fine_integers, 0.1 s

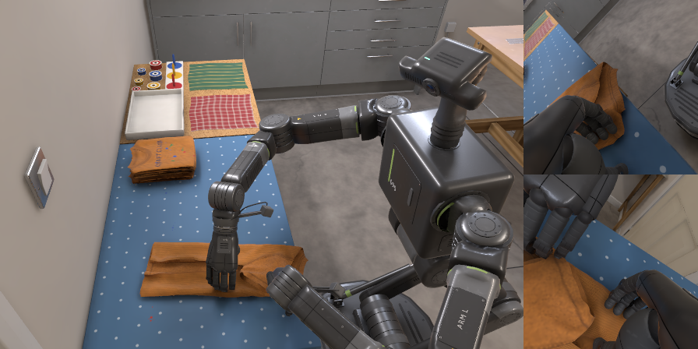R 530 44 819, -1 -6 -100, 21 98 -6, 39, tips 15 20 124, 21 74 125, 4 73 125, -13 75 121, -28 76 109. L 396 138 819, 1 6 -100, 17 98 6, 39, tips 14 -20 124, 21 -74 125, 4 -74 125, -12 -75 121, -28 -76 110. Base. Camera 564 659 1714, -13 -74 -66, -99 16 2
52962,4367,81915,-3249,-31187,995,3867,1507,1970,12428,2094,7360,12513,375,7313,12516,-1273,7456,12144,-2785,7646,10947,39627,13752,81934,2739,31183,899,3932,1443,-1979,12415,2133,-7421,12518,438,-7402,12460,-1240,-7497,12101,-2793,-7622,10955,0,0,0

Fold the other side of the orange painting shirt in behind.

52963,4271,81665,-3266,-31160,1096,4004,1545,2025,12430,2093,7340,12530,351,7427,12572,-1270,7399,12141,-2779,7605,10946,39227,13861,81822,2737,31186,951,3959,1456,-1987,12417,2080,-7441,12524,453,-7433,12472,-1240,-7497,12202,-2787,-7637,10954,3,-2,0
